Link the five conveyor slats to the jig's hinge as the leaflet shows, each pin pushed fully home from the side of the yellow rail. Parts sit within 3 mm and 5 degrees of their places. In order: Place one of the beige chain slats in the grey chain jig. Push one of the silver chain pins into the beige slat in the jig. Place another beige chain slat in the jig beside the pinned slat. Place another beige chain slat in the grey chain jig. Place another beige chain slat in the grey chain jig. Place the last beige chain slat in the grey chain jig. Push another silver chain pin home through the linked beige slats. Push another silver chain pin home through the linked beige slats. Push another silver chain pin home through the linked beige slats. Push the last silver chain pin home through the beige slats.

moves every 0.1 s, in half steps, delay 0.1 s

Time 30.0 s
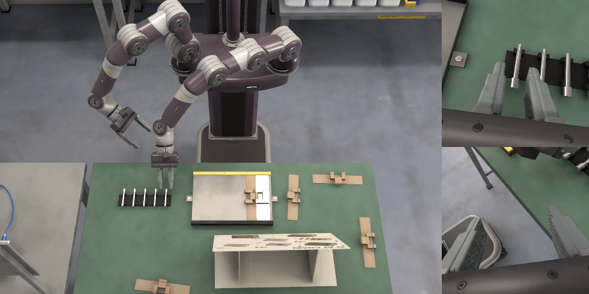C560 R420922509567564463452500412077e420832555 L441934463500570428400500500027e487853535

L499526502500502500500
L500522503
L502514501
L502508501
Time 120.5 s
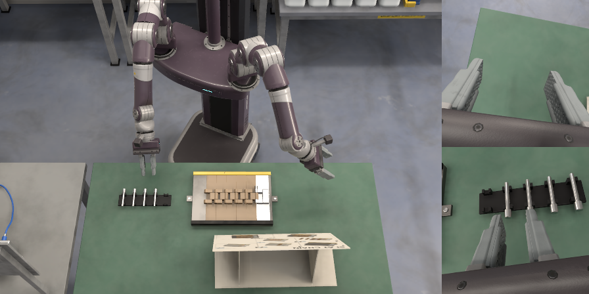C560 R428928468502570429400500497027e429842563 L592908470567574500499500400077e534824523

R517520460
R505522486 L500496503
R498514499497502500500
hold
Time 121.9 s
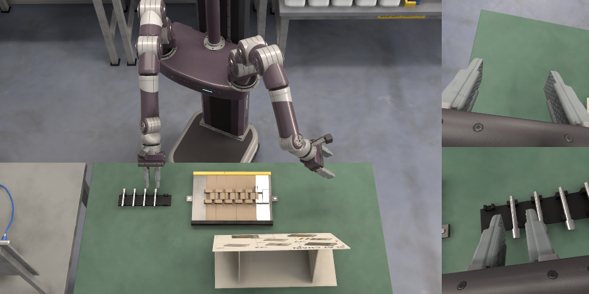C560 R430932463499569428400500501027e430850560 L591907470567574500499500400077e533824523

R500502503 Le499508504
R503514502
R505526504
R503532502
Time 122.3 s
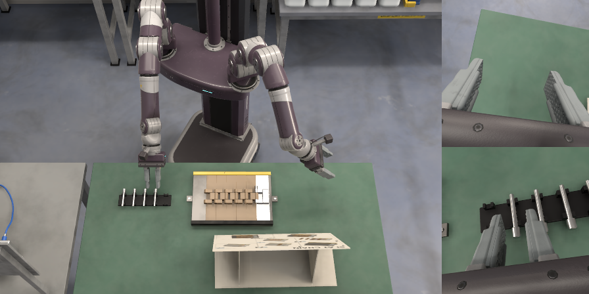C560 R430935463499569428400500501027e431854561 L591907470567574500499500400077e533825524

R503536502
R500528503
R499518504
R499508504
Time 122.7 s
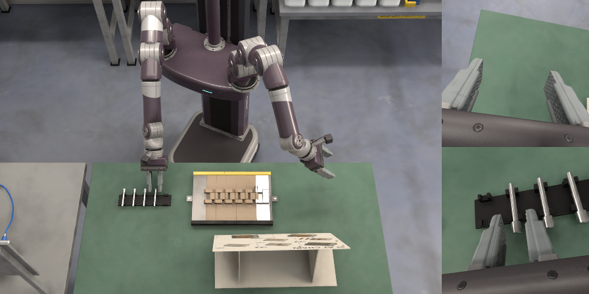C560 R431942463499570428400500501027e431860561 L591907470567574500499500400077e533825524

hold
hold
R499498502500500500473
hold
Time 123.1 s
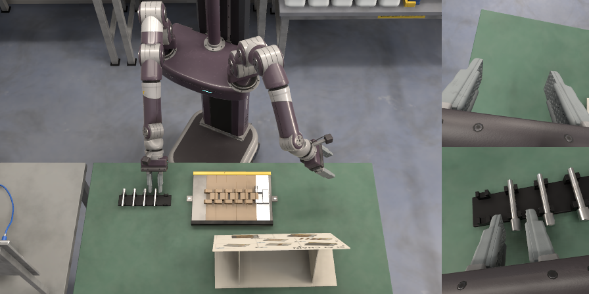C560 R431942463499569428400500501027e431861561 L591907470567574500499500400077e533825524

hold
hold
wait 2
R500486503
R502472504
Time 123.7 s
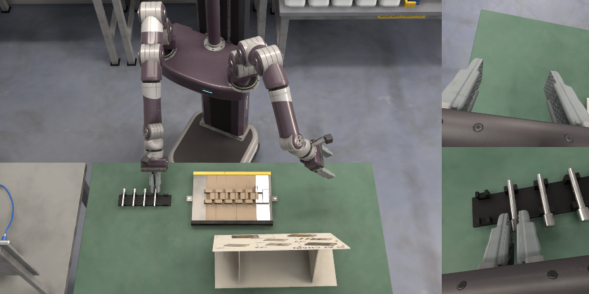C560 R431942463499569428400500501011e431860561 L591907470567574500499500400077e533825524

R512454507
R530444510
R559458514
R586476518
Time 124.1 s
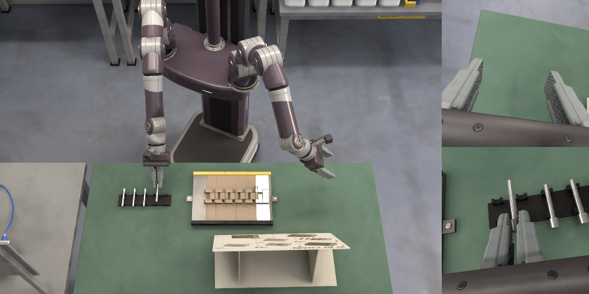C560 R438932464499569428400500501011e434854565 L591907470567574500499500400077e533825524

R598486522 L499498502
R599488523501498498500
R599492523e541504512
R599494523e542500506
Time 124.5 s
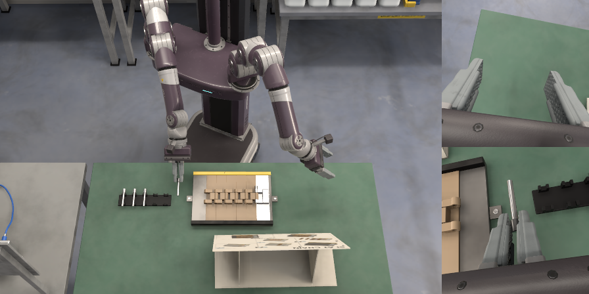C560 R459930469499570428400500501011e443857570 L591907470567574500499500400077e533825524

R599494523
R598496525
R598500525
R598502522
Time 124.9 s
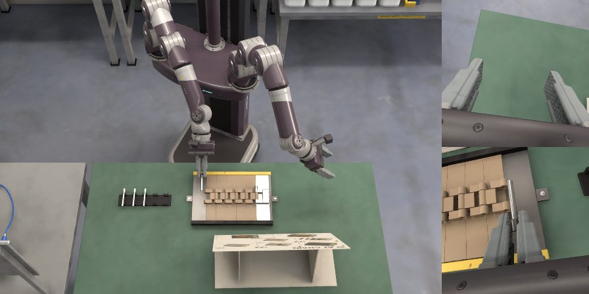C560 R481930474499570428400499501011e452860571 L591907470567574500499500400077e533825524

R598502522
R597504524
R598506525
R597508524
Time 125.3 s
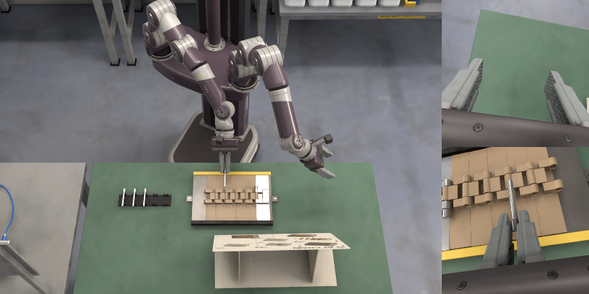C560 R505931479499570428400499501011e464864571 L591907470567574500499500400077e533825524

R586514521
R569520518e544526495
R537524510e526518495
R511522505e511512495
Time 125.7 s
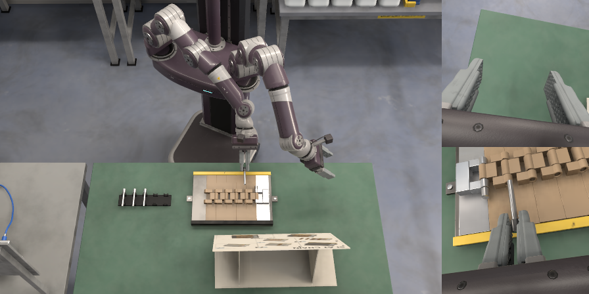C560 R517935481499570428400499501011e473869570 L591907470567574500499500400077e533825524

R498512503e501506498
R496504502e501504498
Re501502498
hold
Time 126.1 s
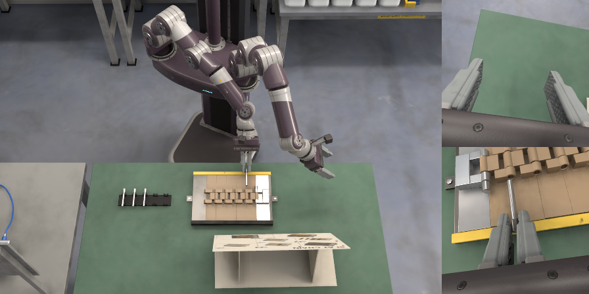C560 R517937481500570428400500500011e473870569 L591907470567574500499500400077e533825524

hold
R499500502
R498504499
R497508498500502500500
R497508498
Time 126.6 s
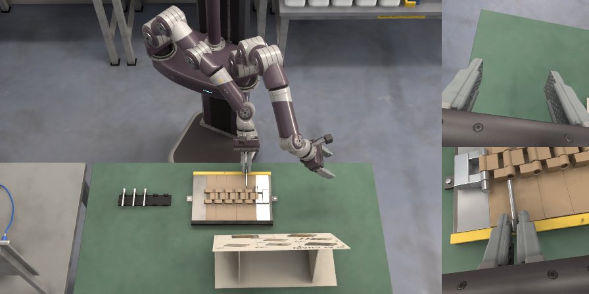C560 R517938481499570428400500500011e473871569 L591907470567574500499500400077e533825524

R498506496
R499502494
R498500493
R499498492
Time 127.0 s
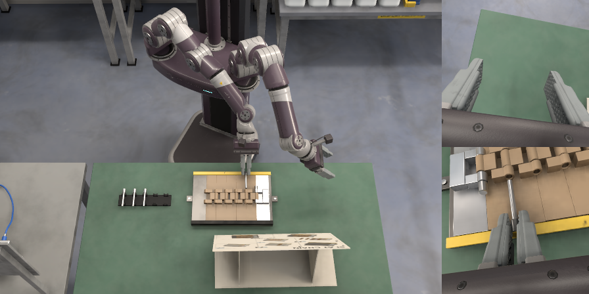C560 R517940479499570428400500501011e474872567 L591907470567574500499500400077e533825524

R499498492
R499498492
R499498492
R500498490
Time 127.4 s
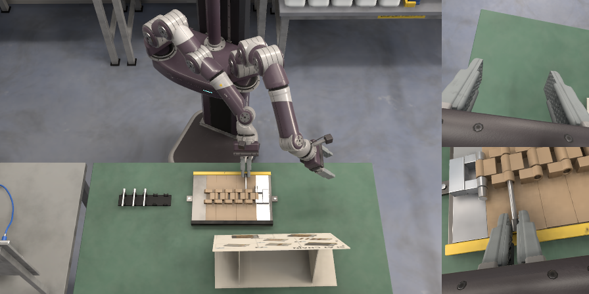C560 R516940477499570428400500501011e474873566 L591907470567574500499500400077e533825524

R500498490
R499498492
R499498492
R497498490e504498491 Le501504498
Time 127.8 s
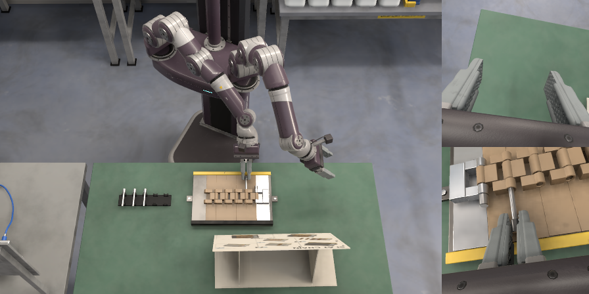C560 R517940474499570428400500501011e474874564 L591907470567574500499500400077e533825524

R497496490e504496491
R499498492e504498491
R499498492e503502492
R499496492e503506492
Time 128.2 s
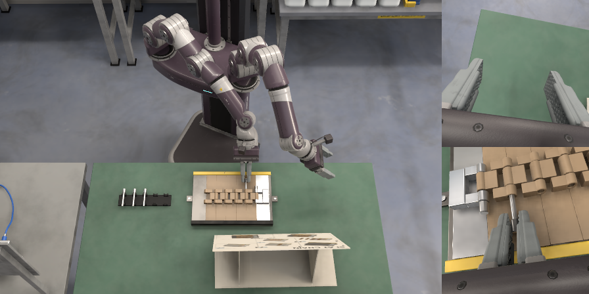C560 R517940472499570428400500501011e475874562 L591907470567574500499500400077e533825524

R499496492e502508494
R499496492e503506492
R499498492e503506492
R499498492e503508492
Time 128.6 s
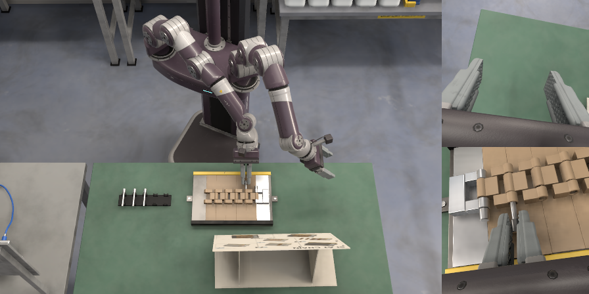C560 R516940469499570429400500501011e475875560 L591907470567574500499500400077e533825524

R497496490e503506492
R497498490
R499498492
R499498492
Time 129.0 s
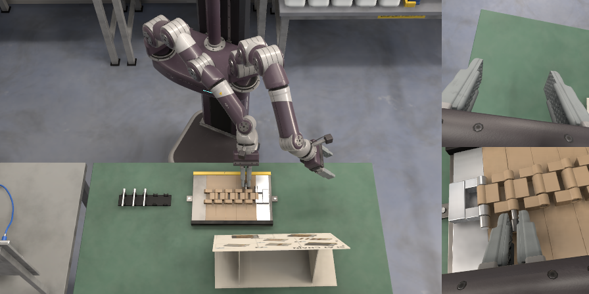C560 R516940467499570429400500501011e476876559 L591907470567574500499500400077e533825524

R499496492
R499496492
R499496492
R499498494
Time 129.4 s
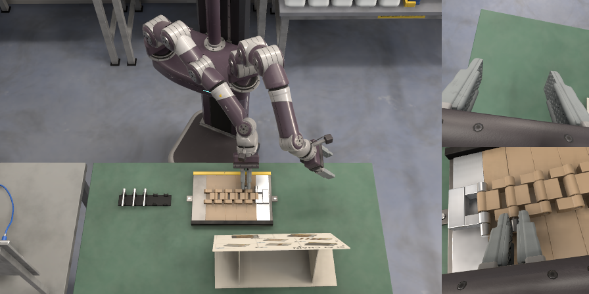C560 R516940464499570429400500501011e476877557 L591907470567574500499500400077e533825524

R499498494
hold
hold
hold
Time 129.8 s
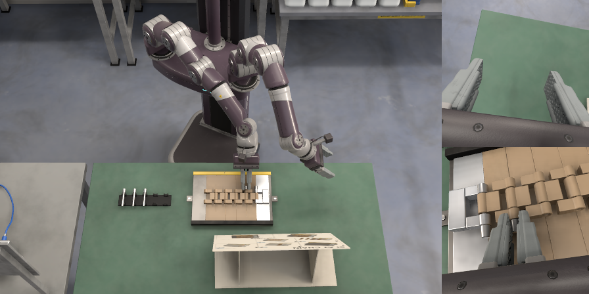C560 R517940464499570429400499501011e476877557 L591907470567574500499500400077e533825524

R498498496498500499516
hold
R497500500
hold
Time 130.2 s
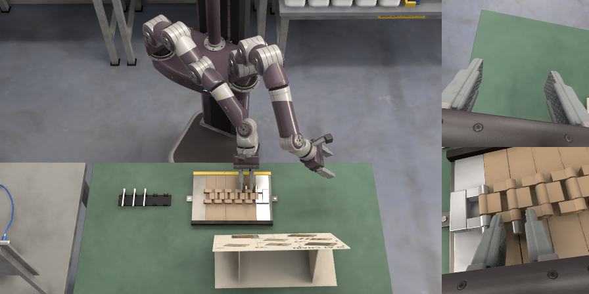C560 R517940464499570429400500501027e476877557 L591907470567574500499500400077e533825524

hold
hold
R497486500
R494470501
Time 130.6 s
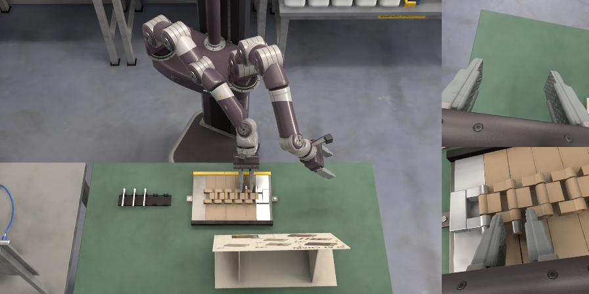C560 R517940464499570429400500501027e476877557 L591907470567574500499500400077e533825524

R484448501
R468434504
R438446504
R408468504
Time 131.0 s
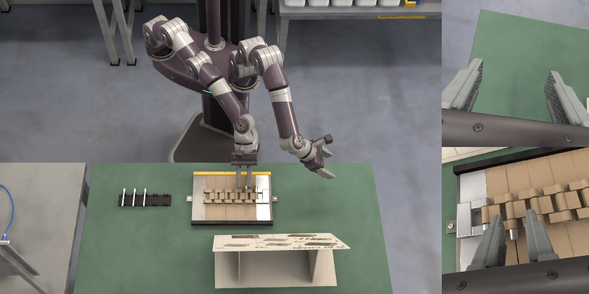C560 R509928463500570428400500501027e471865558 L591907470567574500499500400077e533825524

R392482502
R387488502
R387492502
R389494503
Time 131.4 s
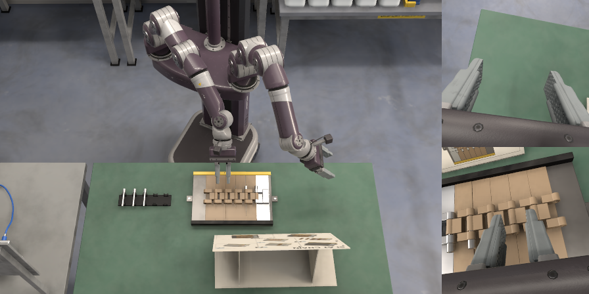C560 R489925463500570428400500501027e458855561 L591907470567574500499500400077e533825524

R386496503
R386498503e446482510
R387500502499500502500
R387502502
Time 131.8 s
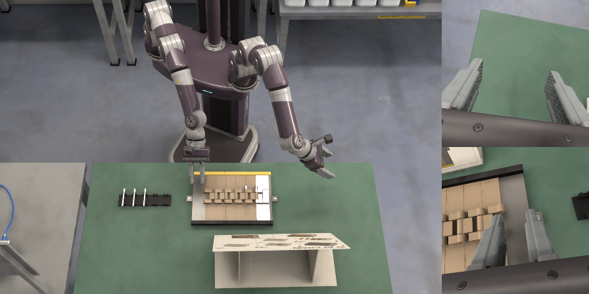C560 R465925463500570428400500501027e445851563 L591908470567574500499500400077e533826524

R389504503
R389506503
R392510502
R393510501
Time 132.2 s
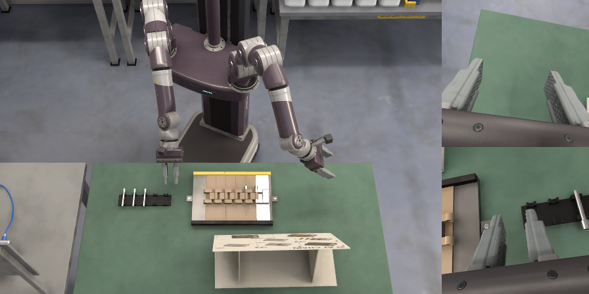C560 R441926463500569428400500500027e434847562 L591907470567574500499500400077e533826524

R400514501
R413518503
R446524503
R479526502
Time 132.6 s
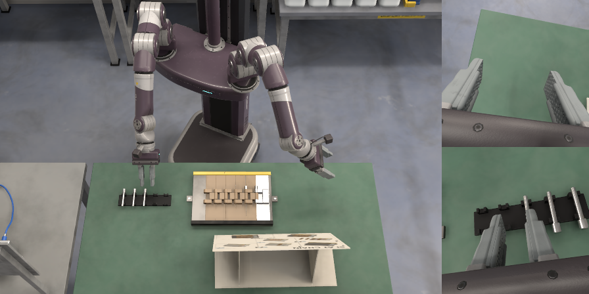C560 R422930463500570428400500500027e426846558 L591907470567574500499500400077e533826524

R497514500
R500502503
hold
hold
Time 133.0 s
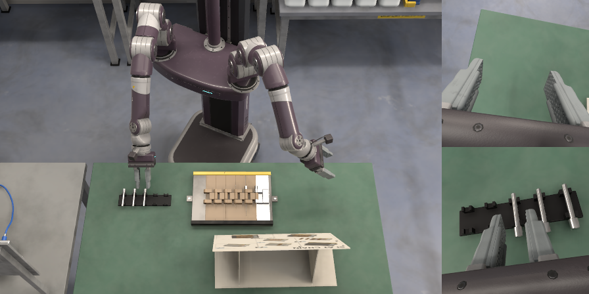C560 R421933463500570428400500500027e426848558 L591908470567574500499500400077e533826524

R500510503
R500520503
R499528502
R499530502
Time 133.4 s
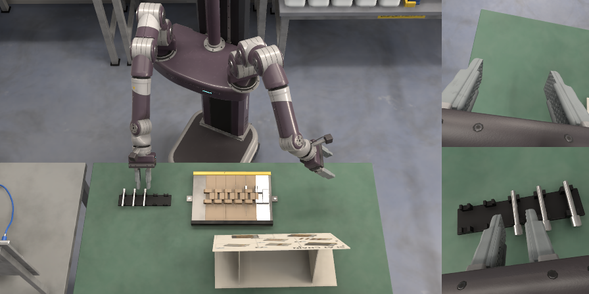C560 R421937463500570428400500501027e426852558 L591907470567574500499500400077e533826524

R500528503
R500518503
R500508503
R499500502
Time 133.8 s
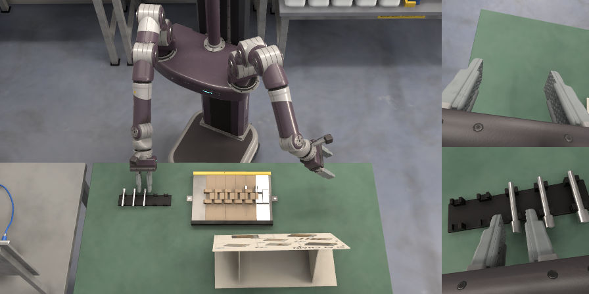C560 R421942463500570428400500501027e426857558 L591907470567574500499500400077e533826524

hold
hold
R499498504500500500473
hold
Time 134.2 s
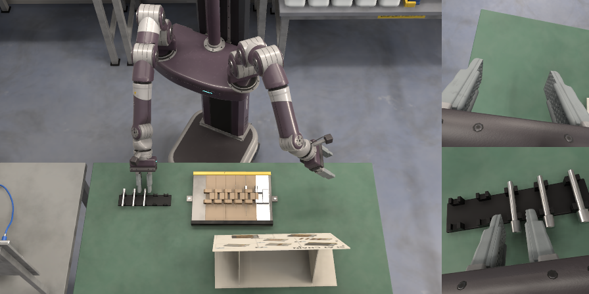C560 R421942463500570428400500501011e426857558 L591907470567574500499500400077e533826524

hold
R499498502
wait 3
R500488503
R502474504
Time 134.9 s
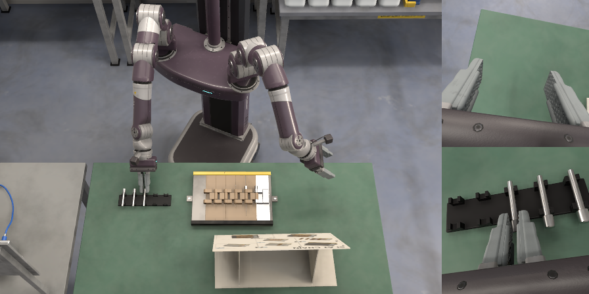C560 R421941463500570428400500501011e426856558 L591907470567574500499500400077e533826524

R514454505
R530442510
R558456515
R585474520
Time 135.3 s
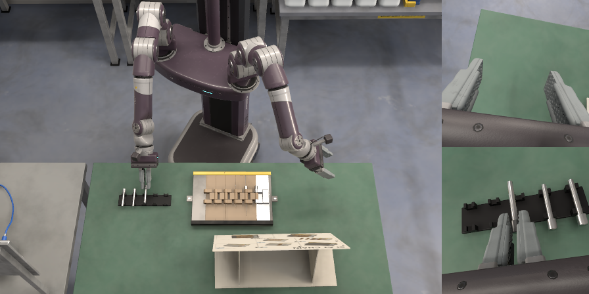C560 R425932464499569428400500501011e429849561 L591907470567574500499500400077e533826524

R598484522
R601488525
R599492523
R599494523501498498500
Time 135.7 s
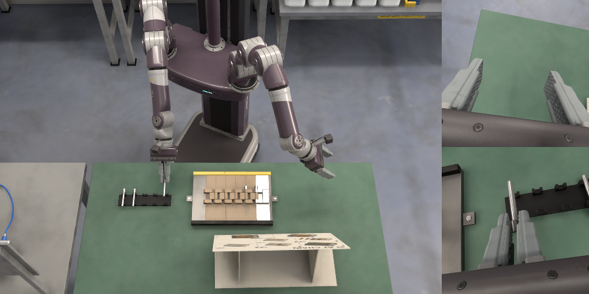C560 R446929468499570428400499501011e439853569 L591907470567574500499500400077e533826524

R599496523
R599496523
R598498522
R598502525
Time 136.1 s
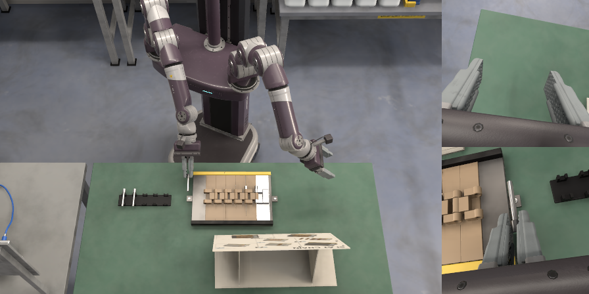C560 R468929473499570428400500501011e448856572 L591907470567574500499500400077e533826524

R598504525500500500500
R598504522
R598506522
R597508524
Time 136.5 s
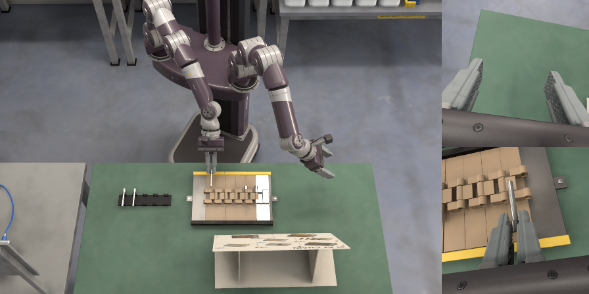C560 R489930477499570429400499501011e458860572 L591907470567574500499500400077e533826524

R586514521
R570520517
R539524511
R511524505
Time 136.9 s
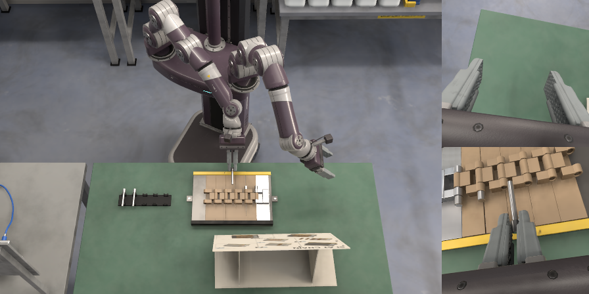C560 R507934481499570429400499501011e467865571 L591907470567574500499500400077e533826524

R499512502
R496502502500500500500
R498498503
hold
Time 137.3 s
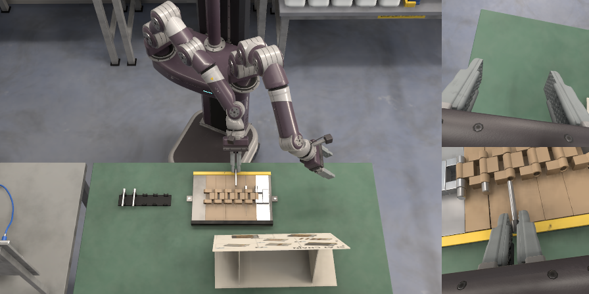C560 R507937481499570429400499501011e467866571 L591907470567574500499500400077e533826524

hold
R499500502
R498504499
R500508497
R500508497
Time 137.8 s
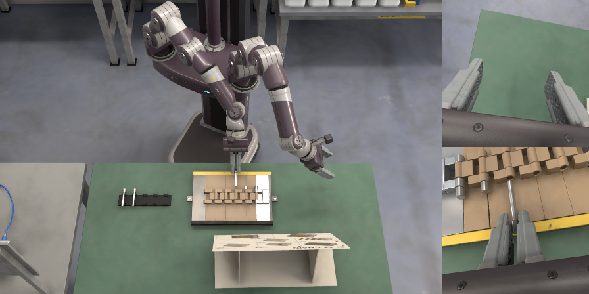C560 R507938481499570429400499501011e467867570 L591907470567574500499500400077e533826524

R498506496
R498502493
R499500492
R499498492
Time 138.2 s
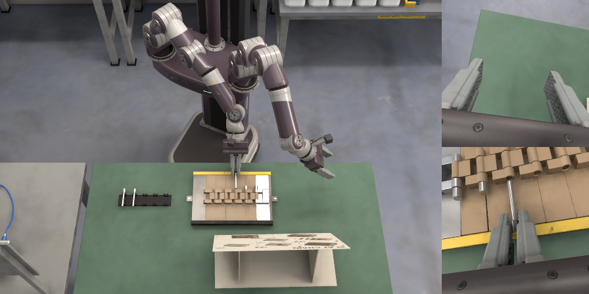C560 R507939479499570429400499501011e468869569 L591907470567574500499500400077e533826524

R499498492
R499498492
R500498493
R500498493
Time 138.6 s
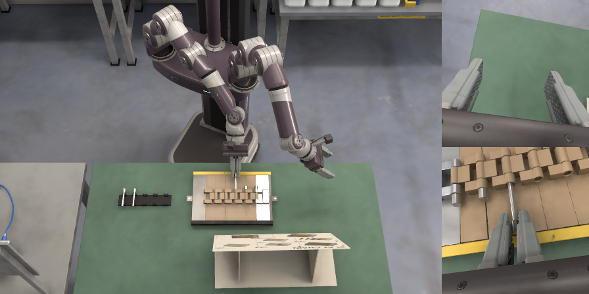C560 R507940476499570429400499501011e468870567 L591907470567574500499500400077e533826524

R499498492
R499498492
R499496492
R497498490
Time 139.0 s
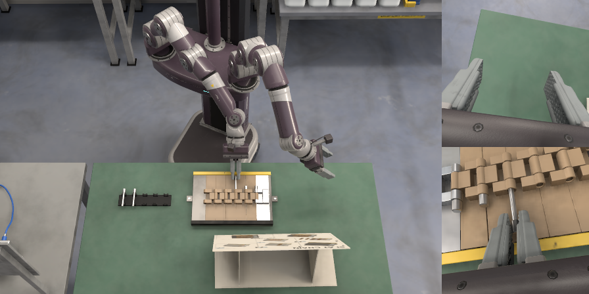C560 R507940474499570429400499501011e468870565 L591907470567574500499500400077e533826524

R497498490
R499498492
R499498492
R499498492
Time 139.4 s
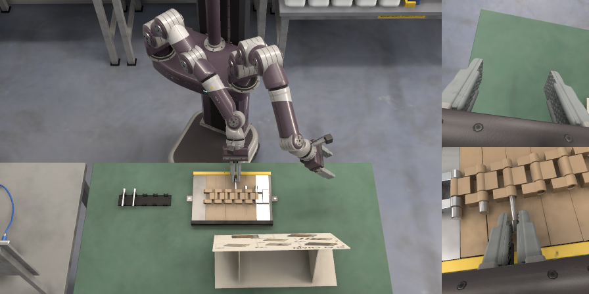C560 R507940471499570429400499501011e469871564 L591907470567574500499500400077e533826524

R499498492
R499498492
R499498492
R499498492
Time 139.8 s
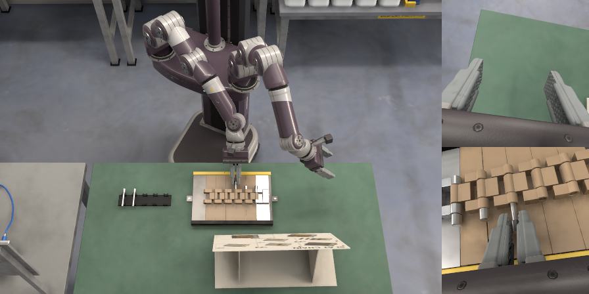C560 R507940469499570429400499501011e469872562 L591907470567574500499500400077e533826524

R499498492
R499496492
R499498492
R499498492
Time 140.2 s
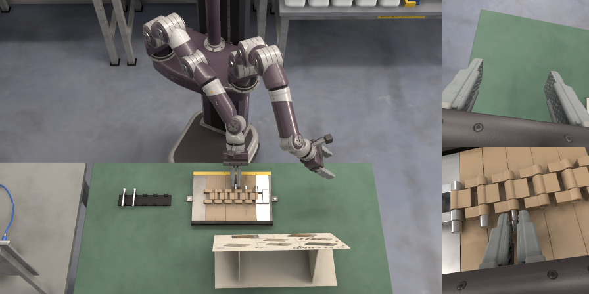C560 R507940467499570429400499501011e469873560 L591907470567574500499500400077e533826524

R499498492
R499498492
R499496492
R498498493
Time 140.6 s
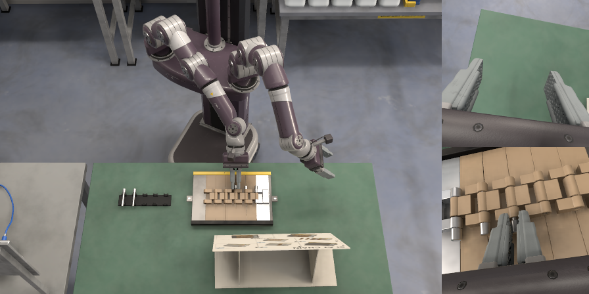C560 R507940464499570429400499501011e470874558 L591907470567574500499500400077e533826524

R498496496
hold
hold
R500498497497502500516
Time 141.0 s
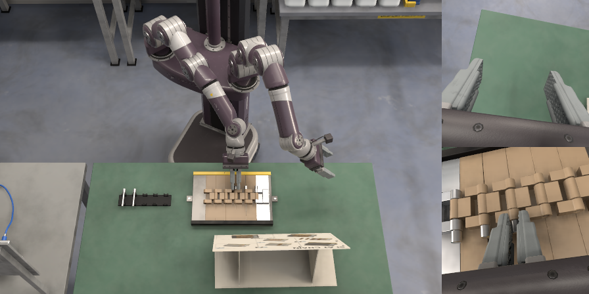C560 R507940464499570429400499501011e470874558 L591907470567574500499500400077e533826524

hold
R498498499
R497500500500500500500
hold
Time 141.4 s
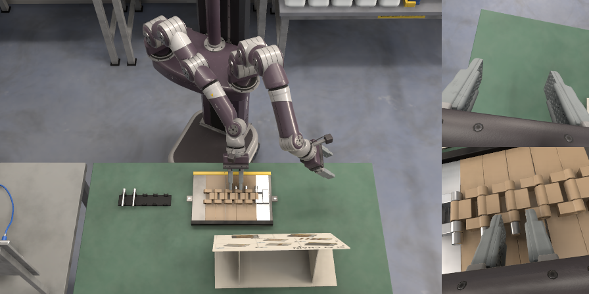C560 R507939464498570428400499501027e470874558 L591907470567574500499500400077e533826524

hold
hold
R499486502
R496470502
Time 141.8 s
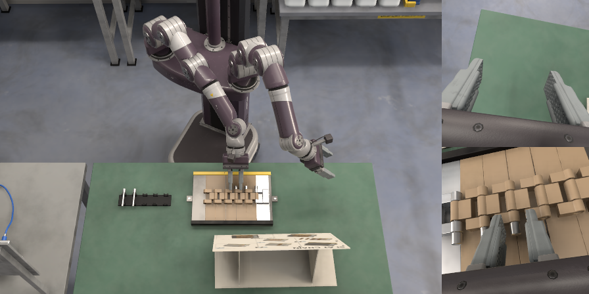C560 R507939464499570429400499501027e470873558 L591907470567574500499500400077e533826524

R486446502
R468434504
R435446504
R406468503500500500500
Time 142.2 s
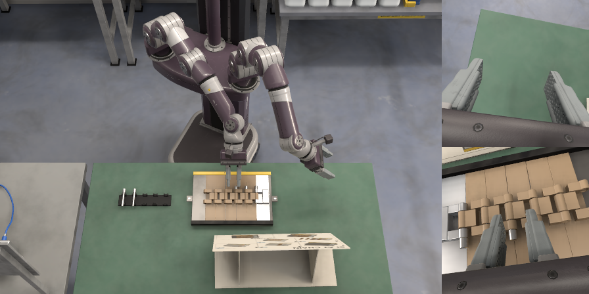C560 R499927463499570428400499501027e465863560 L591907470567574500499500400077e533826524

R393484501
R387488502
R387492502500500500500
R387492502
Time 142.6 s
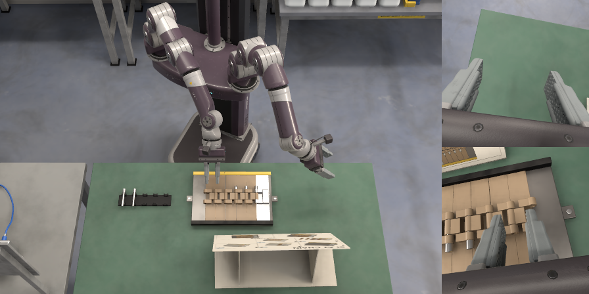C560 R479925463499570428400500501027e452855563 L591907470567574500499500400077e533826524

R386496503
R388498504
R389502503
R390502501
